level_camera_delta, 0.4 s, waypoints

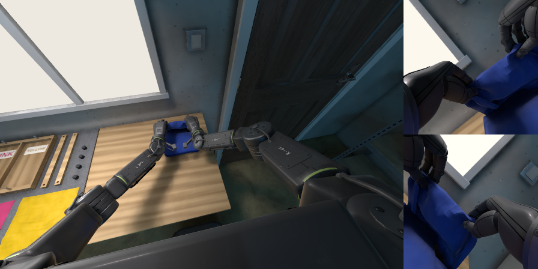R -79 629 535, -24 72 66, -30 -70 65, 0, tips 18 39 102, 17 53 106, 5 49 105, -11 43 102, -23 45 92. L -197 628 510, 0 71 71, 4 71 -70, 0, tips 15 -38 102, 17 -53 106, 4 -49 106, -11 -43 100, -23 -44 92. Base. Head -11 54. Camera 748, 0 81 59, 100 0 0

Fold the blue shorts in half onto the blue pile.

R501503494501500501501t500530479i499474488m500489494r500500500l500500500 L501504494501500500499t504469479i500526488m500513494r500502499l500500500 B500500500
